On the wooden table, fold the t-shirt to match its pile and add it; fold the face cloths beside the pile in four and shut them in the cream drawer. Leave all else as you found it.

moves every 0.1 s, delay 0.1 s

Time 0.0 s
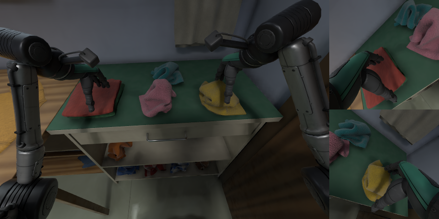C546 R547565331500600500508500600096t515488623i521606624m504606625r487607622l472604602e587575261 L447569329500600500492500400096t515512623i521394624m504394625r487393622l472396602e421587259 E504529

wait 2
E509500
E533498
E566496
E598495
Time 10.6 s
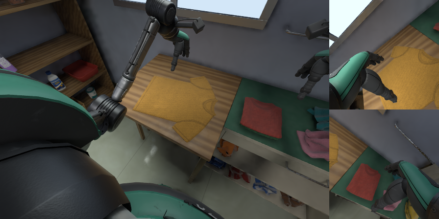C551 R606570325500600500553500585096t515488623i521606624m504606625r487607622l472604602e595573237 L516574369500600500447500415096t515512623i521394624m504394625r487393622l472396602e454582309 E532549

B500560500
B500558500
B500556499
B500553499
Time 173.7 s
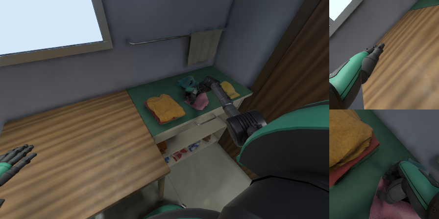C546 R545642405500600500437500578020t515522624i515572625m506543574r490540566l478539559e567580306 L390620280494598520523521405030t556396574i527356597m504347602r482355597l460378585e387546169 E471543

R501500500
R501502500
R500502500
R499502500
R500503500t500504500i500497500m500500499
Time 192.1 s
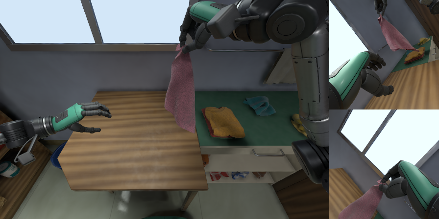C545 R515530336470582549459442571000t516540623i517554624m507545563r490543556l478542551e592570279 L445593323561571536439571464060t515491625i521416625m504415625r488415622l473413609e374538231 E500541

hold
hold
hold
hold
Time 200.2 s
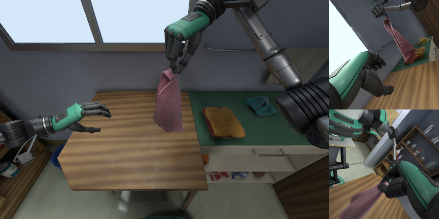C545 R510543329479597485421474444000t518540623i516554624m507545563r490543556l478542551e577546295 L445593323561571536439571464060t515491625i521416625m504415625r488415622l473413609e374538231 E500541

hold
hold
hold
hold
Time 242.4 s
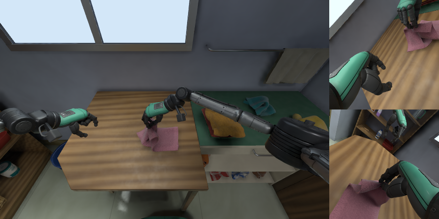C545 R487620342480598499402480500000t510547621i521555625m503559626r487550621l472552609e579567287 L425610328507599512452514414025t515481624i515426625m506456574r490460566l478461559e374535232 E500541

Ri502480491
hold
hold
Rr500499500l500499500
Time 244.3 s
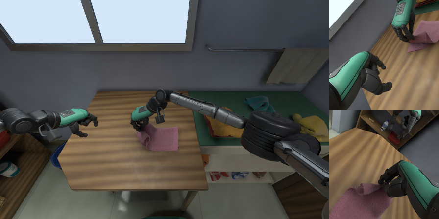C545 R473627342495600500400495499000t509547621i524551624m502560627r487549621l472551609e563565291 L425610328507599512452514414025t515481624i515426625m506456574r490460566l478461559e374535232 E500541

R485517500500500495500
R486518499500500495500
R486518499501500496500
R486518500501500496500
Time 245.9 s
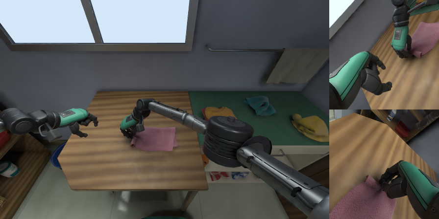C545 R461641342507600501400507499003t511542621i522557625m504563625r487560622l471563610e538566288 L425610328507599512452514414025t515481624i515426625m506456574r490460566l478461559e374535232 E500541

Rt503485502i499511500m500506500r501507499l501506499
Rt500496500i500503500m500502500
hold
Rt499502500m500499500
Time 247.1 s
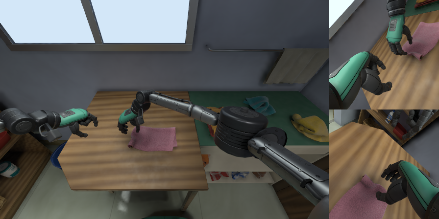C545 R462629342506600500400506500043t515518625i521576625m504576625r488577621l472579609e545562292 L425610328507599512452514414025t515481624i515426625m506456574r490460566l478461559e374536232 E500541

R518485500i500503500m500504500
R523487500499501502500t500495500i500505500m500505500r500505500l500504500
R527488501499501502500
R530490501499501502500t500494500i500505500m500505500r500505500l501503500e534496499
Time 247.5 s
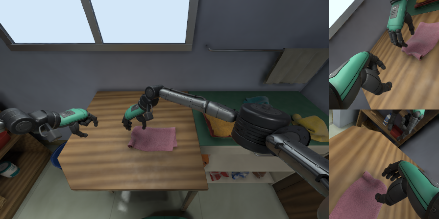C545 R471623342503600500400503502053t515513625i521581625m504582625r488582621l472584609e556561294 L425610328507599512452514414025t515481624i515426625m506456574r490460566l478461559e374536232 E500541

R529493500499501502500t500496500m500503500l500503500
R524496500t500496500i500504500m500504500r500504500l500503500
R515498500500500501500m500502500l500503500
R506499500
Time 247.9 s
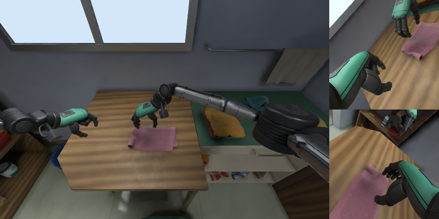C545 R482620342500600500400500503063t515508625i521586625m504586625r488586621l472588609e569560293 L425610328507599512452514414025t515481624i515426625m506456574r490460566l478461559e373535232 E500541

hold
hold
Rt500499500i499501500m500499500
Rt500495500i498506500m500489498r500493499
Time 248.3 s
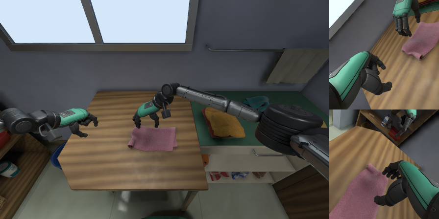C545 R482620342500600500400500503064t515507625i521587625m504586625r488587621l473589609e571560292 L425610328507599512452514414025t515481624i515426625m506456574r490460566l478461559e374535232 E500541

Rt500488500i496512500m501467480r500476491l502481501
Rt500484499i495515499m502461461r501458469l506456487
Rt500486498i496512498m502471458r502461455l507451463
Ri498507498r502479457l503472452
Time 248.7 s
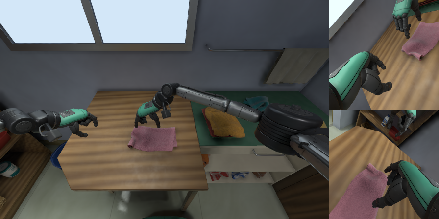C545 R482620342500600500400500503067t515493624i517601625m505549596r488552602l477555605e571560292 L425610328507599512452514414025t515481624i515426625m506456574r490460566l478461559e374535232 E500541

Ri499503499r501494478l500493465
Rm500499494l500501487
Rm500500495r500500498l501500498
Rr500500498l501500498
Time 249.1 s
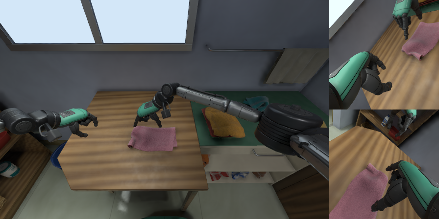C545 R482620342500600500400500503071t515488623i515606624m506543577r490540570l478538562e571560292 L425610328507599512452514414025t515481624i515426625m506456574r490460566l478461559e374535232 E500541

Rl500501497
R502500499t500510502i500495502r500500497 L502500500500502500500
R507500497t500516502i500490502 L506500501500505501500
R512500494t500516501i500489501 L511501502499509501500i500499500
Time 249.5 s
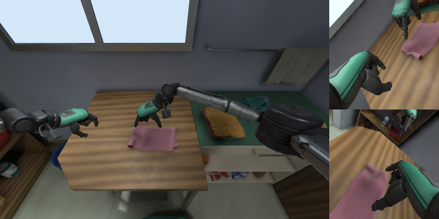C545 R483620342500600500400500502069t515490623i515605624m506543574r490540568l479539560e571560292 L425610328507599512451514414025t515481624i515426625m506456574r490460566l478461559e374536232 E500541

R515501492t500511500i500488500 L515503502499512501500
R516502491t500510500i500489500 L518504502499515502500t501501500i500499500
R516502491499500500500t500512500i500487500 L518505502498515502500
R515503491t500513500i500487500 L518506502498515502500t500502500i499499500
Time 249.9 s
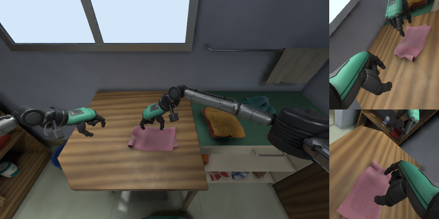C545 R489621339500600500400500503041t515509625i515587625m506543574r490540566l479539560e578561290 L432612329507599509434511426025t515481624i515425625m506456574r490460566l478461559e376553232 E500541

R514503492i500488500 L517507502499515502500i500499500
R513504492t500505499i500493499m500500499 L516508502499515501500
R512504492t500497500i500499500m500501500 L516508502498515501500i500499500
R511505492500499500500t500498500i500499500e511498496 L517509502498515502500t500501500i500499500
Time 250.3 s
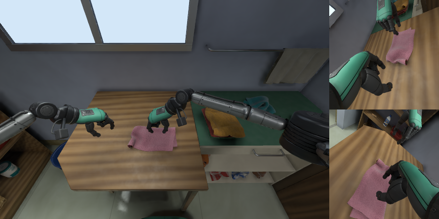C545 R495623335500600500400500503023t515520624i515574625m506543574r490540566l479539560e584562288 L439615330506600505419508442027t515482624i515424625m506456574r490460566l478461559e381564238 E500541

R511505492t501505499i501493499m500500499r500501499l500500499 L517509502499514502500
R510505493t500502500i500498500m500499500r500501500l501500500 L516509502499514502500i500499500
R508506492t501510499i501491499m500500498r500501498l501500499 L516510501499514502500
R507506493t500499501i499503501m500500501r500500501l500500501 L516511501499513501500
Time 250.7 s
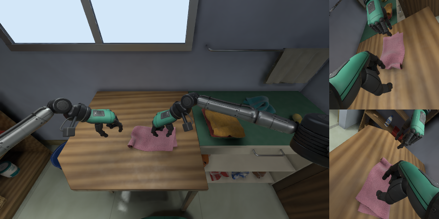C545 R500625332500600500400500502020t515521624i516571625m506543574r490540566l479539559e589561285 L447619331504600502408504461029t515483624i515423625m506456574r490460566l478461559e387571246 E500541

R506507493500499500500 L515512501499512501500
R506510494t499497501i499504501 L515513501500511501500
R506512493t500499500 L515515501500511501500
R505512493t500501500i500498500 L514516501500510501500
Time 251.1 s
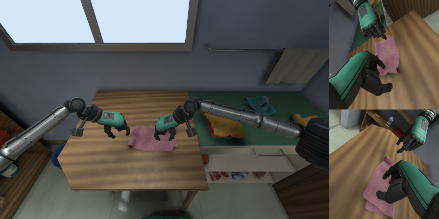C545 R502629329500600500400500501021t515521625i515573626m506543574r490540566l478539560e592563283 L453625331502600501402502478029t515483624i515423625m506456574r490460566l478461559e393576252 E500541

R505513494499499500500 L514518501500510501500
R504513495t500501500 L512517500500510501500
R502510496 L509513500500508501500
R501506497 L506508500500505501500
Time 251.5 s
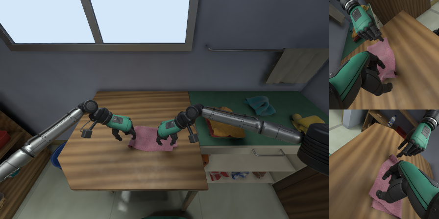C545 R504634326500600499400500500020t515522625i515571626m506543574r490540566l478539560e593565281 L459632331501600500400501494029t515483624i515423625m506456574r490460566l478461559e399580257 E500541

L503503500
hold
hold
R499504500 L500505500
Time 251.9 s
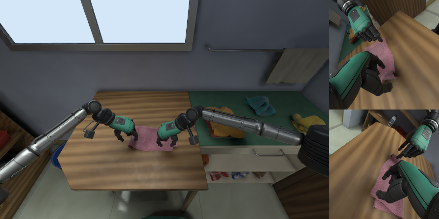C545 R504635326500600499400500500020t515522625i515571626m506543574r490540566l478539560e593566281 L460634331500600500400500497029t515483624i515423625m506456574r490460566l478461559e401580259 E500541

R499509500 L501511500
R498513500 L502516499
R498514500 L502517500
R498512499 L501515500
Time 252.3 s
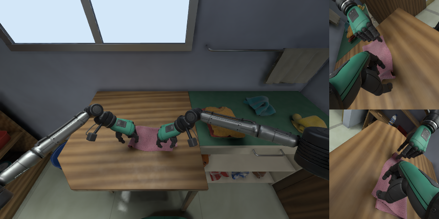C545 R504640326500600499400500500020t515522625i515571626m506543574r490540566l478539560e592567281 L460639331500600500400500497029t515483624i515423625m506456574r490460566l478461559e402582258 E500541

R499509500 L500511499
R499504500501500500500 L501505499
hold
L500500500
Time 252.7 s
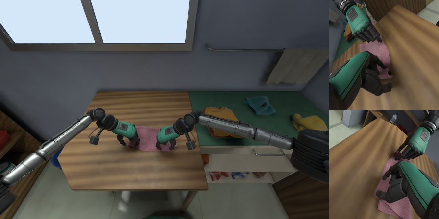C545 R503643326500600500400500500020t515522625i515571626m506543574r490540566l478539560e590569280 L461643331500600500400500496029t515483624i515423625m506456574r490460566l478461559e403583258 E500541

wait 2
R500501500 L500501500
R500502500 L500502500
R500503500 L500502500
R500503500 L500502500
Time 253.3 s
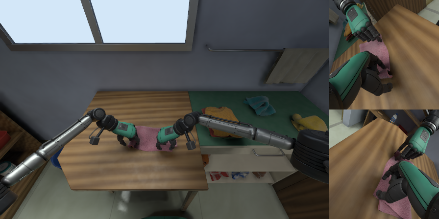C545 R503643326500600500400500500020t515522625i515571626m506543574r490540566l478539560e590570280 L461644331500600500400500496029t515483624i515423625m506456574r490460566l478461559e404583258 E500541

R500503500 L500503500
R500503500t500501500i500499500
R500503500
Rt500503500i500497500 Lt500497500i500502500
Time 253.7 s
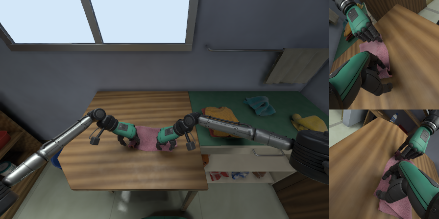C545 R503644326500600500400500500019t515523625i515571626m506543574r490540566l478539560e590570281 L461644332501600500400501497029t515483624i515423625m506456574r490460566l478461559e404584259 E500541

Rt500509498i500491498m500500499r500500499l501500499 Lt500495500i500504500m500500499
Rt501517496i502484496m500500497r500500497l501500497 Lt501486498i501513498m500500497r500500498l501500498
R500503499t501520495i502482495 Lt500498500i500502500m501500500r500500499l501500500
Rt501516495i502485495m500500497r500500497l501500497 Lt501491498i501511498m500500499r500500498l500500499
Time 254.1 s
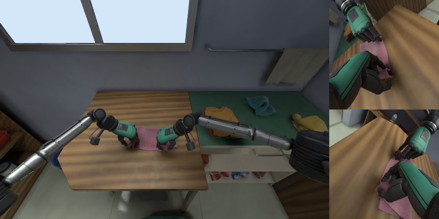C545 R503644326500600500400500500003t516533622i516560623m506543572r490540565l479539558e590570281 L461644332501600500400501497018t515475624i515428625m506457573r490460565l479461559e404584259 E500541

Rt501512496i502487496m500500497r500500497l501500497 L499502500t500503501i500498501m500500502r500500501l500500501
R501502500t500506499i501491498m500500497r500500497 L499503500t500494499i500508499m499500500r500499500
Rt500502500i501495499m500500497r500500497l500500498 Lt501486496i502518496m500500497r500499498l500500498
R501503500t500500501i501497500m500500497r500500497l500500498 Lt502480494i503522494r500500497l501500497
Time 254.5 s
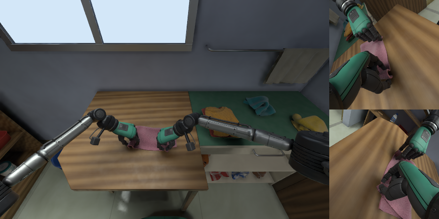C545 R503645326500600500400500500000t516539622i516558623m507543569r490540561l479539555e590570281 L461644332501600500400501497015t516472623i515429625m506457573r490459565l479461559e404584259 E500541

Rt500499501i500498500m500500497l500500498 Lt501488497i502517496m500500497r500500497
Rt500497501i500499500r500501498l500501499 L498501500t500499501i500504500m500500497r500500497l501499498
Rt499497501i499500500m500501499r500502500 L498501500t499503502i499501500m500500497r500500497l501500498
Ri499501500m500500501l500501501 L498502500t499504502i499500501m500500497l500500498
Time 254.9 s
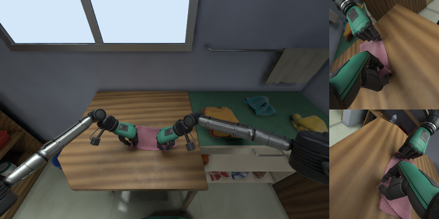C545 R503645326499600500400499500000t516538623i516558624m507544566r490540558l479540553e590570280 L461644331501600500400501497000t516461621i517440623m506457569r490459561l479460556e404584259 E500541

R501503500t500497501i500501501m500500503r500500502l500500502 L499503501t499504502i499499501m500500497r500500497l500500498
Ri500502501m500500504r500499503l500500503 L499503501m500499498r500499498l500499499
Rt500496501m500500504r500499503 Lt500502501i500498501m500499500r500499500l500499500
Lm500500502
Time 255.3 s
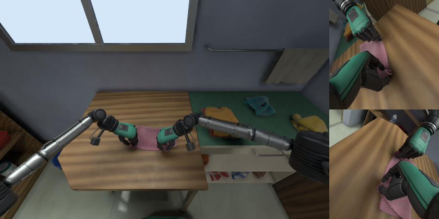C545 R503644326500600500400500500000t516537623i516559624m507544569r490541561l478540555e590570281 L461644332501600500400501497003t515466623i516440624m506456565r490459559l479460553e404584259 E500541

Rt499496501i499502500m499500502r500500502l500500501 Lt500502500i499497501m500501503r500500502l500500502
R501503500t499495501i499504501m499500502r500500502l501499503 L498502500t500505500i499495501m500501505r500501504
Rt499494501m500500502 Lt500507501i499493501m500500504r500501505l501502503
Ri499504501m500500502r500500502 Lm500499504r500501505l501502503
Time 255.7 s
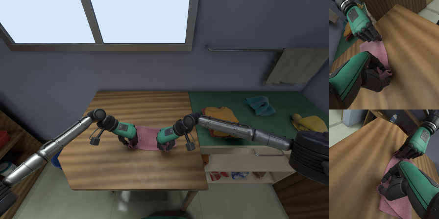C545 R503644326500600500400500500001t515535623i516560624m506544572r490540564l479539558e590570281 L461644332501600500400501497007t515469624i516438624m506457570r491459562l479460555e404584259 E500541

Rt499494502i499505501m500500502r500500502l500500501 Li499494501m500499503r500500502l500501503
Rt500498501i500502501 Lt500498500i499497501m500500503r499500502l500500503
Rt501505499i501495499 Lt500493499i500500501l500499501
Rt501514496i502486496m500500497r500500497l500500498 Lt501484496i501509498m500500499r500499498l500499499
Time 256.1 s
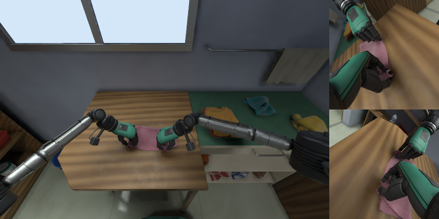C545 R503644326500600500400500500004t515533624i516561625m506544574r491540566l479539559e590570281 L461644332501600500400501497011t515472624i516436624m507456573r490460566l479461559e404584259 E500541

R501503500t502519494i503482493 Lt502477492i503518494m500500497r500500497l501500497
Rt502518493i503482492m500500497l501500497 L500503500t503476490i504523491r500500497l501500497
Rt503521491i505477489m500500497r499500497l501501497 Lt503476489i505527487m500500497r500500497
Rt503524489i505474487m500500497 Lt502477488i503527486m500500497r500500497l500500498
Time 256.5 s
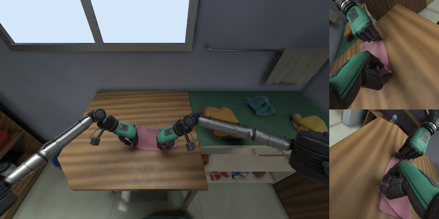C545 R503644326500600500400500500000t516540622i516557624m506544571r491540563l479539557e590570280 L461644332501600500400501496000t517458621i519441624m507457571r490460563l479461556e404584258 E500541

Rt503526487i506471485m500500497r500500497l500500498 L498503500t502477488i502528486m500500497r500500497l500500498
R502503501t503526486i506470484m500500497r500501497l500500498 Lt503476488m500500497r500500497l500500498
Rt503526486m500500497l500500498 Li504529486m500500497l500499498
R502504500m500500497r500501497l500501498 Lm500500497r500499497l500499498
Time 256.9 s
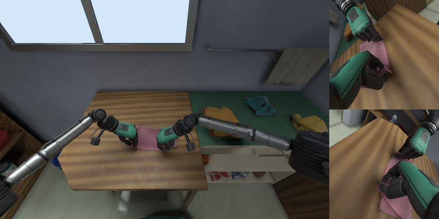C545 R503645326499600500400499500000t516542622i516556624m506544567r490541559l479540554e590570281 L461644332501600500400501497000t516457621i517440624m507456567r490460560l479461554e404584259 E500541

Rt503525487i506471485m500500497l500501498 Lt503475487i504530485m500500497
R502503500r500501498 Li505530485l500499498
Rt503527486i506469484m500501498l500501499 Lm500499498r500499499
Ri506469483r499501499 Ll500499499
R502504501r499501499 Lm500499499r499499499
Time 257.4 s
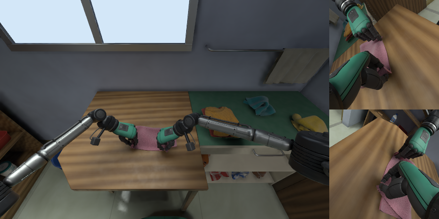C545 R503645326499600500400499500000t516542622i516556624m506545563r490542556l478541551e590570281 L461644332501600500400501497000t515457621i516441624m507456563r490459557l478459551e404584259 E500541

Rt503528485i506468482 Lr499499499
R502504500
Lr500499499
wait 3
Li506530485
L497502501
R502498501 L497497501
R502491501 L498490501
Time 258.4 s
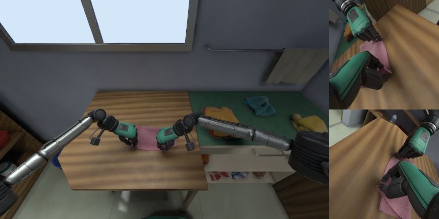C545 R503644326499600500400499500000t517542622i517556624m506545563r490543556l478542551e589570281 L461644331501600500400501497000t515457621i516441624m507455563r490457556l478459551e404584259 E500541

R502483502i506468482 L498482502i506531484
R502477503 L498476503t504474486
R503474505499504500500 L498473504499496500500
R503474507497509501500t503529485 L497474505497491499500
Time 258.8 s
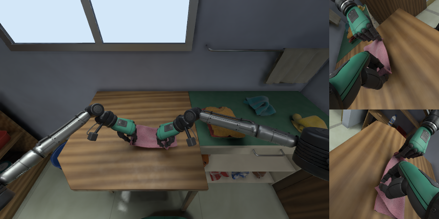C545 R503637327499600500400499501000t516542622i516556625m506545563r490543556l478542551e591568281 L461636332501600500400501496000t515457621i516440624m507455563r490457556l478459551e402582259 E500541

R503475510495512502500 L498475507496488498500
R504476512495513502500 L498476509496487498500
R505477513495514502500i507466481 L497476510496486498500
R505477514496515502500e506488502 L497476511496486498500
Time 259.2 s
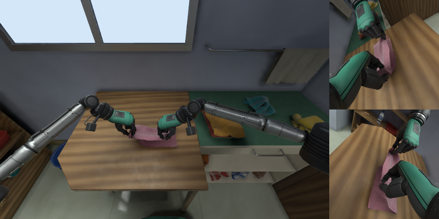C545 R504626331496600494402497518000t516543622i516557625m506545563r490543556l478542551e594564281 L461626335504600495402503479000t515457621i516440624m507455563r490457556l478459551e401580259 E500541

R505477515496515502500t504529484 L497476512495486498500
R505478515495514502500 L497477513495486498500
R505478515495514502500 L497478513496486498500
R505478516495515502500i507465480 L496478513496486498500
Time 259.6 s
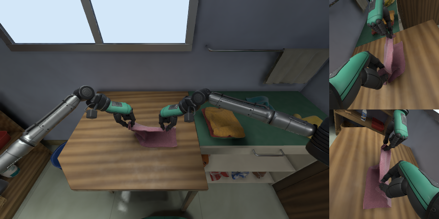C545 R504617336490599489408495538000t515543622i516557625m507545563r490543556l478542551e596560282 L461616340510599489409504459000t514456621i517440624m507455563r490457556l478459551e400578261 E500541

R505477516496514502500 L496477513496486497500
R505478515496514503500i507464480 L496477513496486496500
R505478515496514504500 L496478513496486495500
R505478515496514505500 L496478513496486495500
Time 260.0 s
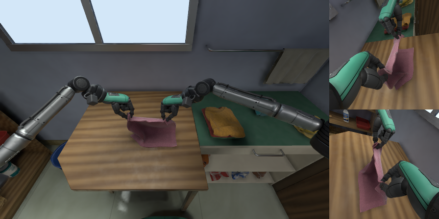C545 R505607342482597485418494557000t515545622i516558626m507545563r490543556l478542551e597557282 L461607345518597486419506442000t514456621i517441624m507455563r490457556l478459551e400576263 E500541

R505479515496514505500i507463479 L497478513496486495500
R505479515496514505500e504490501 L497478514496486496500
R504479516496514505500 L497478514496486496500i505531484
R504478516496514505500 L497477514497486495500
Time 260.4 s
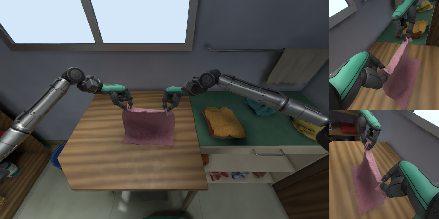C545 R505598349471594484432491572000t514545622i516558626m507545563r490543556l478542551e598554282 L461598350528595484432508427000t513456621i517441624m507455563r490457556l478459551e400575265 E500541

R505478515496514504500 L497478513497486495500
R505477515496514504500 L497477513496486495500i505531484
R505478514496513505500 L496477513496486494500
R505478514497513506500 L496477513497486494500
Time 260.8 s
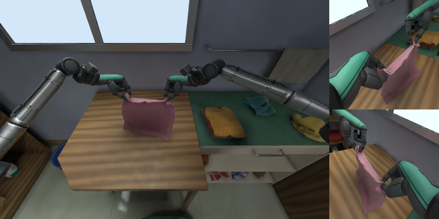C545 R506589355461591485448492585000t514545622i516558626m506545563r490543556l478542551e599551283 L461588355539591485449508414000t513456621i517441624m507455563r490457556l478459551e401573267 E500541

R505477514498514506500 L496477512498486494500t506474486
R505477513498514506500 L496477512498486494500
R505477513497513507500 L496477512498486493500i505531483
R505477513497513507500 L496477512498487493500
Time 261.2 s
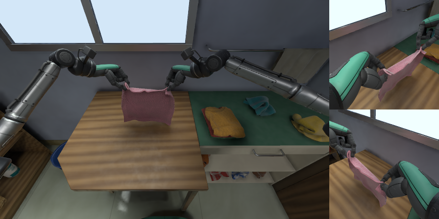C545 R506579360450586490466491594000t514545622i517558626m506545563r490543556l478542551e599549283 L461579361550586491467508406000t512456621i517441624m507455563r490457556l478459551e401571269 E500541

R505480511498511505500 L496480510498489495500e497493503
R504485508499509504500 L496485507499491496500
R504491505 L496490504499494498500
L497495502500497499500
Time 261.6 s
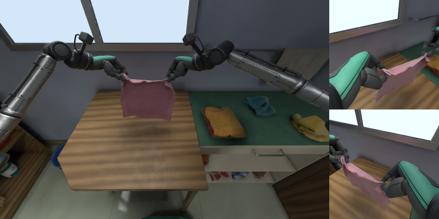C545 R506572364442581495480492598000t513545622i517557626m506545563r490543556l478542551e600548284 L461572364557582496482508402000t512456621i517441624m507455563r490457556l478459551e401569270 E500541

R503498501500501500500
R503499501
hold
hold
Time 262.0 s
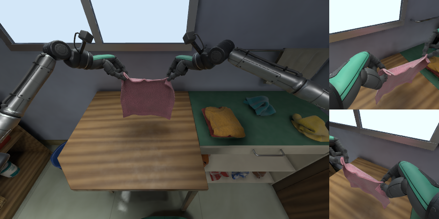C545 R507572365442581495481492598000t513545622i517557626m506545563r490543556l478542551e600548284 L461571365558581496483508402000t512456621i517441624m507455563r490457556l478459551e401569270 E500541

hold
hold
hold
hold
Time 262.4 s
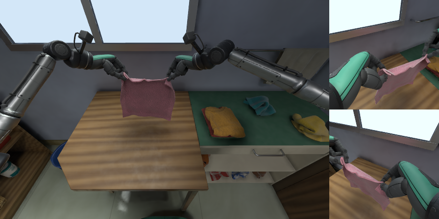C545 R507572365442581495481492598000t513545622i517557626m506545563r490543556l478542551e600548284 L461571365558581496483508402000t512456621i517441624m507455563r490457556l478459551e401569270 E500541

hold
hold
hold
hold
